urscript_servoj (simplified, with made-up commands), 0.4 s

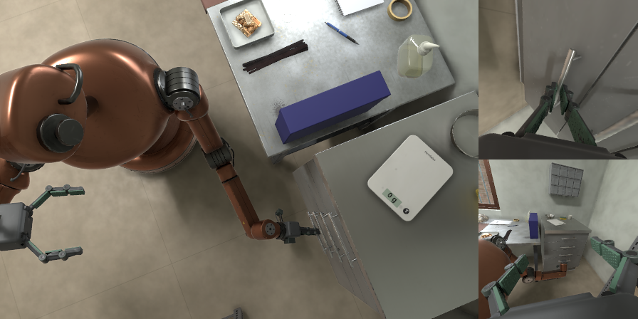R joints 75 71 13 128 -64 63 -14, 474 -78 1038, 27 94 -21, 92 -18 36, 138. L joints 48 10 15 60 -55 -60 5, 798 538 350, 37 76 -53, 0 57 82, 11. Torso joints 36. Camera 588 274 1901, -13 5 -99, 37 93 0
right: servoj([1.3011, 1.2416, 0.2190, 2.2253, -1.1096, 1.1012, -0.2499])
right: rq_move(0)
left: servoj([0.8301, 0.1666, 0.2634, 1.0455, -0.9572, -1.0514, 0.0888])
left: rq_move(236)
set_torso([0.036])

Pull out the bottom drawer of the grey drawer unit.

right: servoj([1.2988, 1.2417, 0.2226, 2.2255, -1.1086, 1.1023, -0.2502])
left: servoj([0.8322, 0.1110, 0.2315, 1.0657, -1.0016, -1.1012, 0.1152])
left: rq_move(255)
